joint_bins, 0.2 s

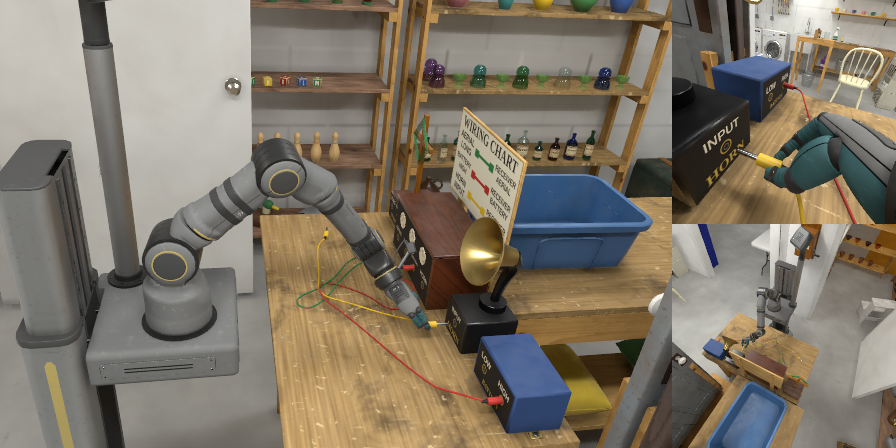R joints 5 42 19 103 90 -53 1, 582 -30 50, 60 -1 -80, -1 -100 0, 4, tips 13 27 104, 13 48 105, 5 38 52. Torso joints 521. Base. Camera 167 -993 847, 18 86 -48, 98 -17 6

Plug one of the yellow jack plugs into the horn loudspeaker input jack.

128 129 128 127 128 128 128 0 128 128 128 128 128 128 128 128 128 128 128 128 128
